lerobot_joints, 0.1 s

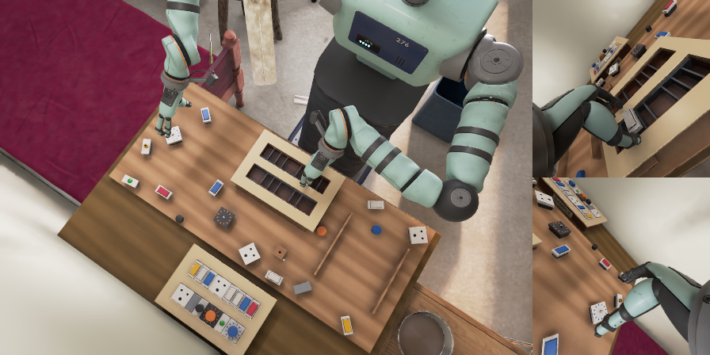R joints -39 137 29 107 96 -31 61, 508 -351 173, 0 0 -100, 100 0 0, 81, tips 13 -10 103, 18 89 104, 3 90 105. L joints 84 36 -79 121 82 -115 142, 422 11 95, 0 0 -100, -100 -1 0, 35, tips 13 -7 104, 13 -73 105, 5 -36 60. Torso joints 256. Base. Camera 708 57 1107, -20 -13 -97, -55 83 0
{"right_j1.pos": -39.3, "right_j2.pos": 137.2, "right_j3.pos": 29.3, "right_j4.pos": 106.6, "right_j5.pos": 95.6, "right_j6.pos": -31.5, "right_j7.pos": 60.7, "right_grip.pos": 100, "right_thumb_x.pos": 12.6, "right_thumb_y.pos": -10.4, "right_thumb_z.pos": 103.3, "right_index_x.pos": 17.8, "right_index_y.pos": 89.0, "right_index_z.pos": 104.3, "right_middle_x.pos": 3.4, "right_middle_y.pos": 89.7, "right_middle_z.pos": 105.3, "left_j1.pos": 84.4, "left_j2.pos": 35.7, "left_j3.pos": -79.2, "left_j4.pos": 121.1, "left_j5.pos": 82.4, "left_j6.pos": -115.1, "left_j7.pos": 141.9, "left_grip.pos": 44, "left_thumb_x.pos": 12.5, "left_thumb_y.pos": -6.5, "left_thumb_z.pos": 104.4, "left_index_x.pos": 12.5, "left_index_y.pos": -72.5, "left_index_z.pos": 105.4, "left_middle_x.pos": 5.4, "left_middle_y.pos": -36.1, "left_middle_z.pos": 60.5, "t1.pos": 256.4, "forward.pos": 0.0, "left.pos": 0.0, "turn_left.pos": 0.0}

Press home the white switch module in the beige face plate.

{"right_j1.pos": -39.4, "right_j2.pos": 137.2, "right_j3.pos": 29.3, "right_j4.pos": 106.6, "right_j5.pos": 95.6, "right_j6.pos": -31.5, "right_j7.pos": 60.7, "right_grip.pos": 100, "right_thumb_x.pos": 12.6, "right_thumb_y.pos": -10.3, "right_thumb_z.pos": 103.3, "right_index_x.pos": 17.8, "right_index_y.pos": 89.0, "right_index_z.pos": 104.3, "right_middle_x.pos": 3.4, "right_middle_y.pos": 89.6, "right_middle_z.pos": 105.3, "left_j1.pos": 85.0, "left_j2.pos": 35.9, "left_j3.pos": -78.9, "left_j4.pos": 121.3, "left_j5.pos": 83.3, "left_j6.pos": -115.3, "left_j7.pos": 142.0, "left_grip.pos": 24, "left_thumb_x.pos": 12.5, "left_thumb_y.pos": -18.5, "left_thumb_z.pos": 104.4, "left_index_x.pos": 12.5, "left_index_y.pos": -60.5, "left_index_z.pos": 105.4, "left_middle_x.pos": 5.4, "left_middle_y.pos": -36.5, "left_middle_z.pos": 62.2, "t1.pos": 256.5, "forward.pos": 0.0, "left.pos": 0.1, "turn_left.pos": 0.0}
